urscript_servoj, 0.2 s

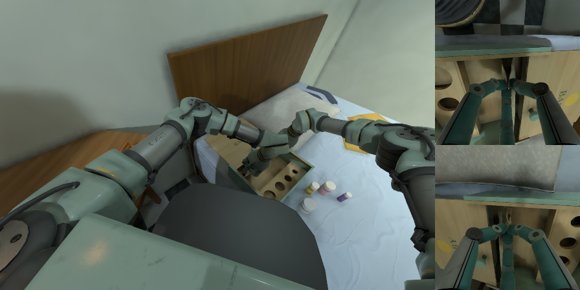R joints 85 22 -116 61 -91 59 -4, 641 -152 614, 14 19 -97, -90 -38 -21, 0, tips 0 -10 146, 5 5 145, -6 4 146. L joints 81 -2 -109 82 -136 98 143, 482 -36 614, 14 20 -97, 9 97 21, 1, tips 0 10 146, 6 -5 144, -4 -5 145. Torso joints 181. Base. Camera 101 19 1212, 62 17 -77, 26 -96 0
servoj([1.4898, 0.3843, -2.0216, 1.0703, -1.5935, 1.0265, -0.0718]) # right
rq_move(255) # right
set_thumb([0.000, -0.010, 0.146]) # right
set_index([0.005, 0.005, 0.145]) # right
set_middle([-0.006, 0.004, 0.146]) # right
servoj([1.4164, -0.0300, -1.8965, 1.4349, -2.3707, 1.7137, 2.4913]) # left
rq_move(254) # left
set_thumb([0.000, 0.010, 0.146]) # left
set_index([0.006, -0.005, 0.144]) # left
set_middle([-0.004, -0.005, 0.145]) # left
set_torso([0.181])
set_base([0.000, 0.000, 0.0000])

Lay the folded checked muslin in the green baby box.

servoj([1.4505, 0.4726, -2.0255, 1.1594, -1.6236, 0.9405, -0.0338]) # right
set_thumb([0.000, 0.001, 0.140]) # right
set_index([-0.009, -0.005, 0.136]) # right
set_middle([0.009, -0.005, 0.136]) # right
servoj([1.3584, -0.1131, -1.9258, 1.3797, -2.4129, 1.7120, 2.5443]) # left
rq_move(255) # left
set_thumb([0.000, -0.002, 0.139]) # left
set_index([-0.006, 0.004, 0.136]) # left
set_middle([0.008, 0.005, 0.135]) # left
set_base([0.000, 0.000, 0.0004])
